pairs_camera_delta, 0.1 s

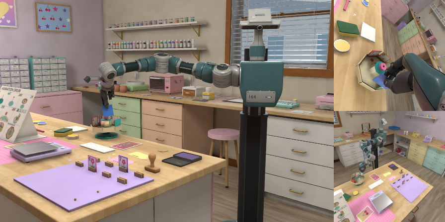R -319 -27 1824, 10 96 27, -35 -22 91, 0, tips 15 40 124, 23 53 125, 6 52 125, -10 43 55, -22 42 51. Base. Camera 459, 0 -99 -16

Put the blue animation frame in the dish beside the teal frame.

position x=+0 y=+19 z=+4 rotation rx=+0.2 ry=-0.9 rz=-0.7 thumb thumb_x=+0 thumb_y=+12 thumb_z=-4 index index_x=-1 index_y=-5 index_z=-2 middle middle_x=-1 middle_y=-6 middle_z=-3 ring ring_x=+0 ring_y=-1 ring_z=+0 little little_x=+0 little_y=+0 little_z=+0 | base forward=+0 left=+0 turn_left=+0.0
